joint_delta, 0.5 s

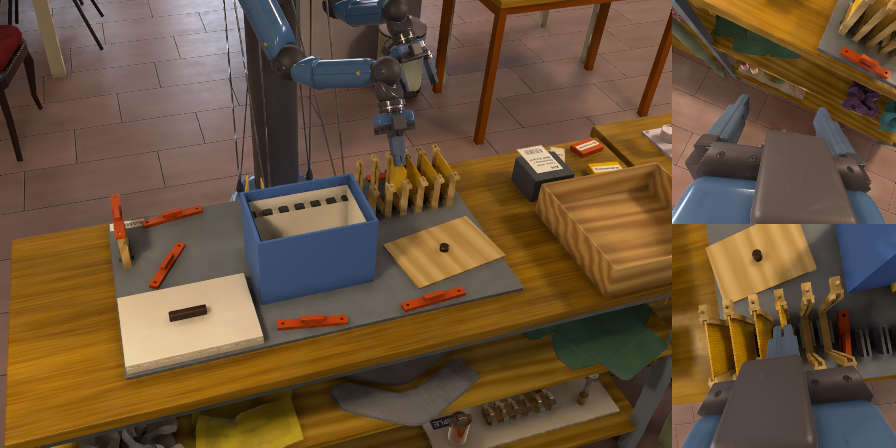R joints -22 26 84 -21 -82 35, 674 -63 143, 56 -15 -81, -26 -96 0, 2. L joints 0 -28 142 0 -74 0, 391 216 142, 64 0 -77, 0 -100 0, 94. Torso joints 692. Base. Camera 1832 -1006 1200, -64 42 -65, 53 85 2

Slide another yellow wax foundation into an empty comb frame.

R500492468498539514502
